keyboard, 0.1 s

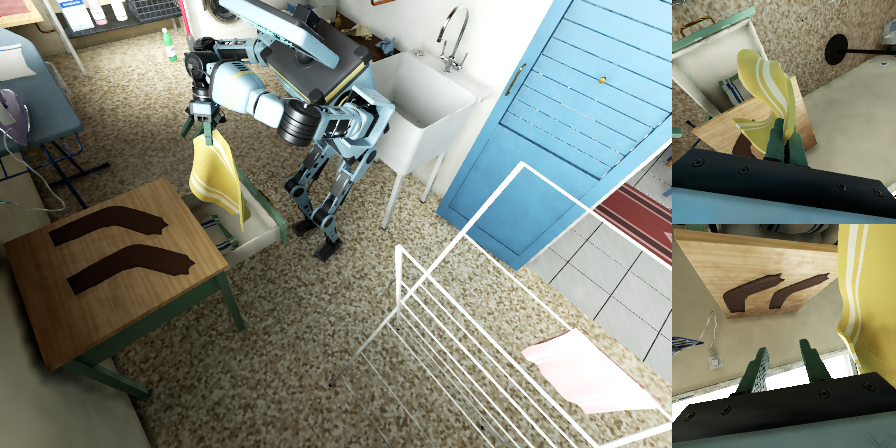R -452 839 964, -40 43 -81, 89 0 -45, 43. L -315 699 791, -3 93 -37, 5 -37 -93, 3. Base. Camera 1806, 8 81 59, 100 -10 0

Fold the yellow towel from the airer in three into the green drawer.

L> x3
